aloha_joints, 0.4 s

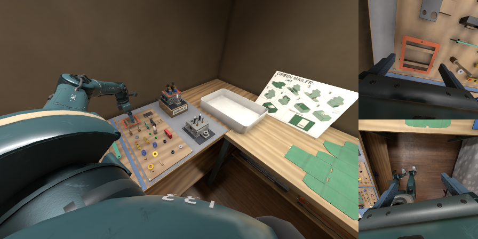R joints -13 131 40 98 -46 102 -148, 367 -310 493, 0 0 -100, 0 -100 0, 110. L joints 82 72 -123 42 -59 62 -52, 369 693 56, 1 0 -100, -26 -97 0, 110. Torso joints 475. Base. Head 38 42. Camera 95 51 580, 58 46 -67, 62 -79 0
[1.434, 1.250, -2.143, 0.732, -1.032, 1.085, -0.900, 1.00, -0.227, 2.295, 0.695, 1.706, -0.804, 1.776, -2.578, 1.00, 0.475, 0.000, 0.000, 0.000, 0.664, 0.734]

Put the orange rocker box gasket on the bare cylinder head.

[1.322, 1.200, -2.122, 0.660, -0.958, 1.042, -0.950, 1.00, -0.227, 2.295, 0.695, 1.706, -0.804, 1.776, -2.578, 1.00, 0.475, 0.000, 0.000, 0.000, 0.662, 0.733]
